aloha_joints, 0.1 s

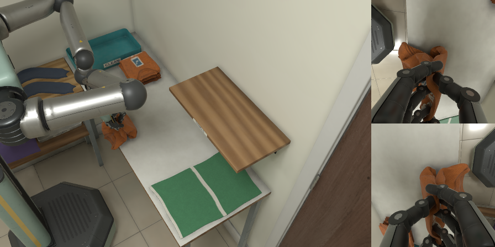R joints 92 17 -119 120 -64 -30 9, 434 -49 885, 30 6 -95, -95 0 -30, 1, tips 0 -4 143, 23 -3 144, 0 14 148, -23 2 146. L joints 89 19 -115 119 -67 -31 8, 436 55 881, 30 -5 -95, 95 3 30, 4, tips 0 8 144, 23 6 143, 0 -14 147, -23 -1 146. Torso joints 797. Base. Camera 152 -1052 2130, 33 53 -78, 85 -52 1
[1.548, 0.337, -2.013, 2.074, -1.165, -0.542, 0.139, 0.03, 0.000, 0.008, 0.144, 0.023, 0.006, 0.143, 0.000, -0.014, 0.147, -0.023, -0.001, 0.146, 1.608, 0.297, -2.069, 2.090, -1.114, -0.521, 0.157, 0.00, 0.000, -0.004, 0.143, 0.023, -0.003, 0.144, 0.000, 0.014, 0.148, -0.023, 0.002, 0.146, 0.797, 0.000, 0.000, 0.000]

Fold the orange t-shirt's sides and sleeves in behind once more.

[1.563, 0.340, -1.997, 2.091, -1.185, -0.506, 0.157, 0.00, 0.000, -0.002, 0.139, 0.023, 0.007, 0.143, 0.000, -0.004, 0.144, -0.023, 0.003, 0.144, 1.623, 0.303, -2.053, 2.108, -1.132, -0.489, 0.172, 0.00, 0.000, 0.005, 0.138, 0.023, -0.003, 0.144, 0.000, 0.003, 0.144, -0.023, -0.001, 0.144, 0.797, 0.000, 0.000, 0.000]
